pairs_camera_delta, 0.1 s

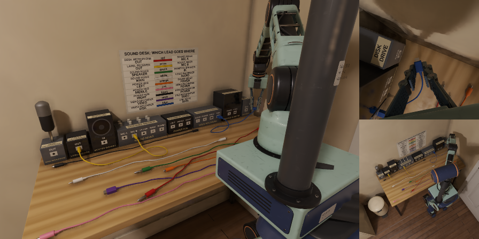R 439 -79 1137, 9 86 51, 91 14 -40, 19. Base. Camera 437, -2 -93 -36

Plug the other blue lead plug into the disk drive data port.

position x=-1 y=-2 z=+1 rotation rx=-0.2 ry=-8.9 rz=-3.4 grip=-9
